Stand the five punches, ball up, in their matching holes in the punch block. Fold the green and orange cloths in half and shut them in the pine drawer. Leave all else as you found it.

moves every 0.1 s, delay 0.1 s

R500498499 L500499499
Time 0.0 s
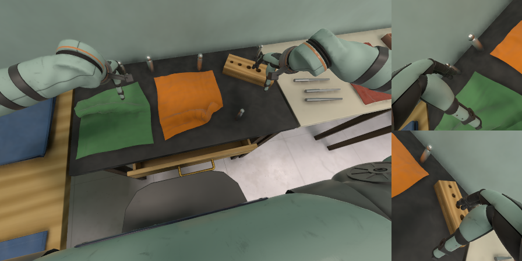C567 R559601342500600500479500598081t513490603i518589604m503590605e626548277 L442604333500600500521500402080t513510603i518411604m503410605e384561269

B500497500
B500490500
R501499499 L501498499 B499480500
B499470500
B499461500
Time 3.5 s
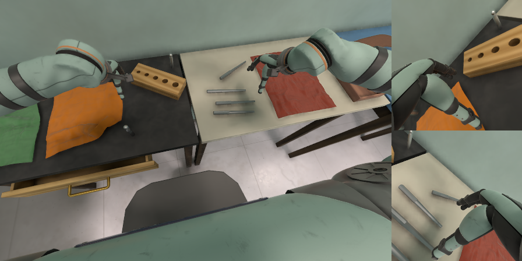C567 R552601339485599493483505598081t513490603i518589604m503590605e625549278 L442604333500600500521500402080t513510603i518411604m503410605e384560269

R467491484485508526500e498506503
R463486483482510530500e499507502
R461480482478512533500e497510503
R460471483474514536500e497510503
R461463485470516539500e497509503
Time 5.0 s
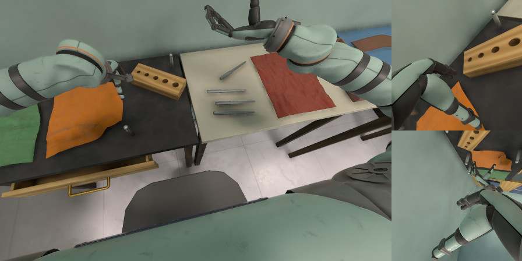C567 R521545349454444569416552486081t513490603i518589604m503590605e622562281 L442604334500600500521500402080t513510603i518411604m503410605e384561269

R526514530439520542500
R524524521440521540500e496500506
R522532511443522537500e497497506
R518536500447523533500e497499506
R514536491451523529500e497500506
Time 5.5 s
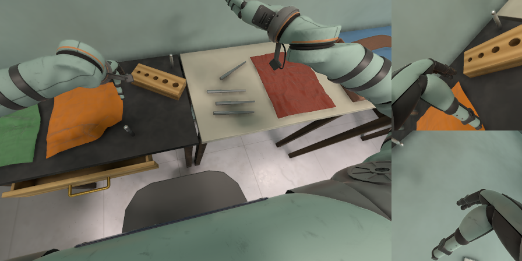C567 R536561362503535594406469515081t513490603i518589604m503590605e620563283 L442604334500600500521500402080t513510603i518411604m503410605e384561269

R511533484456522525500e497499505
R508530478460522521500e497500505
R507526475464520516500e496500505
R506521475468518512500e497500505
R505516476473517509500e497499505
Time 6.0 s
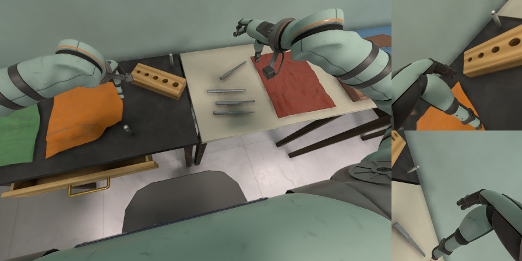C567 R541581350504592539440471574081t513490603i518589604m503590605e619563285 L442604333500600500521500402080t513510603i518411604m503410605e384561269

R504512477478514506500e497500504
R503508480482511503500e497500504
R503505484486509502500e497500504
R502503489490507501500e498500503
R501501493494504501500e498501502
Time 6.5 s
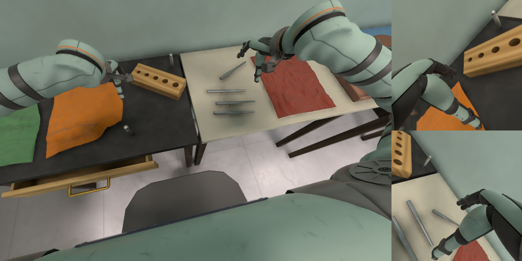C567 R543587339500600504461497592081t513490603i518589604m503590605e618563286 L442604333500600500521500402080t513510603i518411604m503410605e384561269

R500499496
R500499498
hold
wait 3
R500497498
hold
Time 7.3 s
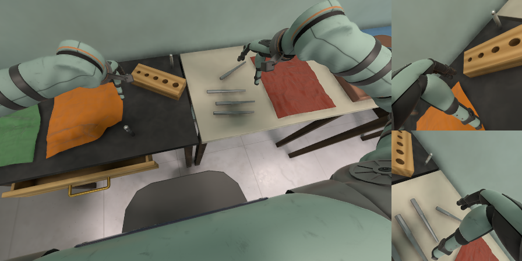C567 R543588337500600500463500593081t513490603i518589604m503590605e618563286 L442604334500600500521500402080t513510603i518411604m503410605e384561269

hold
hold
hold
Li501500500
Lm501500500
Li502500500m502500500
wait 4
L498498499i500501500
L488498500501499500500t500494501i500509501m500506500
L476498502501497500500t500489501i500514501m500512500
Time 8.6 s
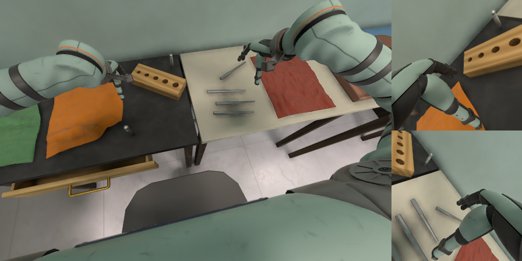C567 R543588337500600500463500593081t513490603i518589604m503590605e618562286 L442604334500600500521500402080t513510603i520412604m505411605e384561269

L463499503501496501500t500488501i500514501m500512500
L453499504502495501500t500488500i500512500m500512500
L448498504503495501500t500489500i500511500m500512500
L447499504502495501500t500488500i500509500m500512500
L447499505502494501500t500495500i500505500m500505500
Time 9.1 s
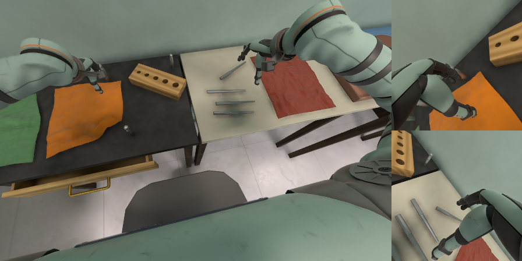C567 R543588337500600500463500593081t513490603i518589604m503590605e618562286 L421604336499600503528503404052t513494605i520431606m505428605e376558257

R500498499 L448498505503494501500t500496500m500505500
L448498505503494501500t500497500i500501500
L448499505502494501500t500501500m500501500
L448499505502494502500t500493499i500504499m500503499
L448499505502494502500t500498500i500500499m500501500
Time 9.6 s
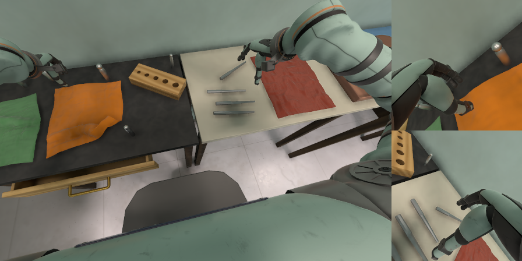C567 R543587337500600500463500593081t513490603i518589604m503590605e618562287 L391604340497600507538507408038t513487605i520436606m505436605e371554247

L448498505503495501500t500494499i500502499m500503499
L449498505503495501500t500501500i500498500m500499500e499497498
L449498505503494501500m500499500e500498502
L449498505502494502500
L450498505502494502500
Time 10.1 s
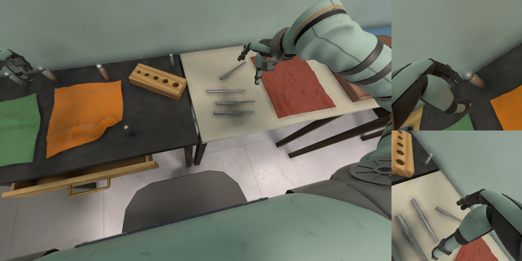C567 R543587337500600500463500593081t513490603i518589604m503590605e618562287 L362604343495599510548512413034t513484604i520437605m505437605e370552244

L455498504503495501500
L466499503502496501500
L477498502501497501500
L490498501
hold
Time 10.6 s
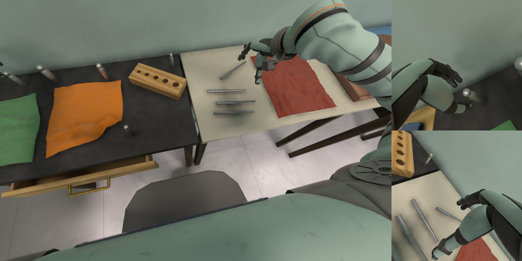C567 R543587337500600500463500593081t513490603i518589604m503590605e619562286 L340604346492599512555515418035t513485604i520437605m505437605e371554249

L501498499
hold
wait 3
L502497499
hold
hold
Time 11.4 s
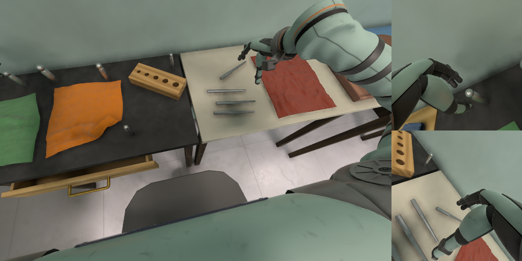C567 R543587337500600500463500593081t513490603i518589604m503590605e619562286 L339603346492599513555515418035t513485604i520437605m505437605e371554249

hold
L498498502
L496499505501500501500
hold
hold
hold
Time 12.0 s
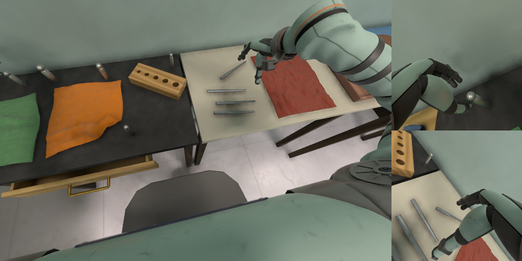C567 R543587337500600500463500593081t513490603i518589604m503590605e619562286 L338604347491599513555516418035t513485604i520437605m505437605e372554250

hold
hold
L500506500t500495500i500504500m500504500
L499515501499500499500
L499519501i500504500m500504500
L500520500t500496500i500504500m500504500
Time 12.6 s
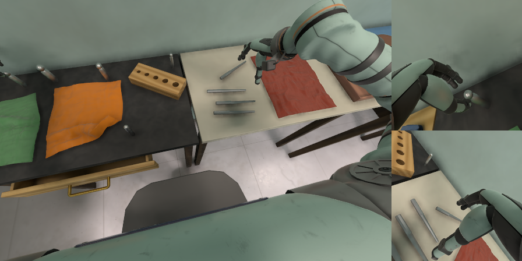C567 R543587337500600500463500593081t513490603i518589604m503590605e619562287 L337607348492599513555515418029t513481604i520439605m505439605e373556252

L501518499m500504500
L501513498t500497500i500504500m500504500
L501507498t500496500i500503500m500504500
L501501499i500504500m500504500
Lt500496500i500504500m500504500
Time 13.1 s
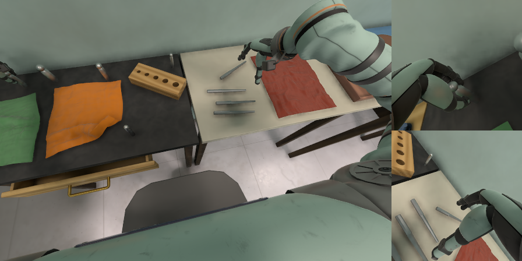C567 R543587337500600500463500593081t513490603i518589604m503590605e619562286 L337616348492599513555515418019t513477604i520445605m505445605e375561253

Lt500496500i500504500m500504500
Lt500496500i500504500m500504500
Lt500501500i500499500m500505500
Lt500496499i500501500m500501500
Lt501491497i499503499m500502498
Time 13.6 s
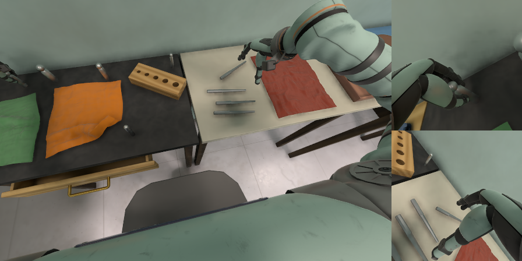C567 R543587337500600500463500593081t513490603i518589604m503590605e619562286 L337616348492599513555515418013t513475605i520448605m505450606e375561254

L501493499t501489497i499504499m500502498
L501485499t500492498
L502472498t500492498m500504499
L507464498500502500500m500504498
L524471497500505500500t500490497i500505498m500505498
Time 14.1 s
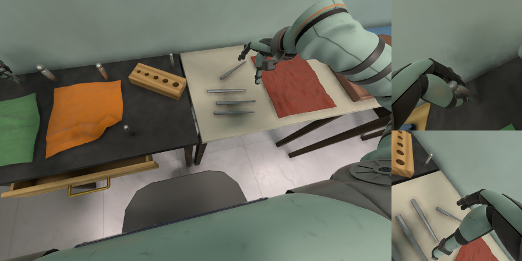C567 R543587337500600500463500593081t513490603i518589604m503590605e619562286 L338610348492599513555515418011t513473604i520448605m505449605e374558252

L542483497500507500500t500489496e494488488
L549492496500509500500t501488496i499506498m499505498
L551497496500510500500t501487496m499506497
L552499497499510499500
L552499498499510499500
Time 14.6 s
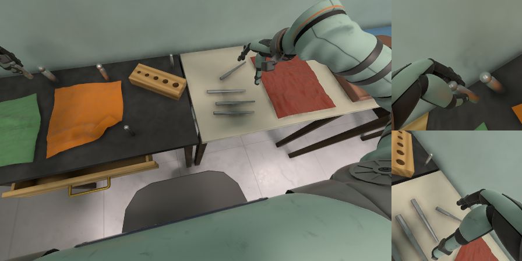C567 R543587337500600500463500593081t513490603i518589604m503590605e618562287 L358603347493599514543516411010t513472604i520449605m505450605e370553246

L553499498500510499500
L553499499500510499500
L552498499499510500500
L552498500499510500500
L552498501500510499500e507505516
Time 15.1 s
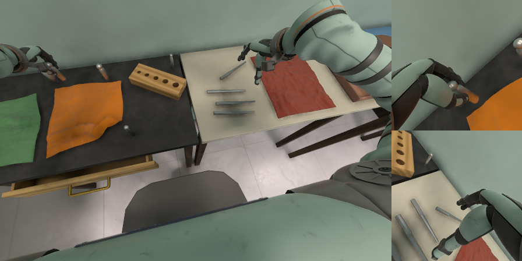C567 R543587337500600500463500593081t513490603i518589604m503590605e618562287 L387603346496599514525514404010t513472604i520449605m505450605e371555247

L551498501500510499500
L551498502499510500500
L551498503499510500500
L551498504500510499500
L550498504500510499500
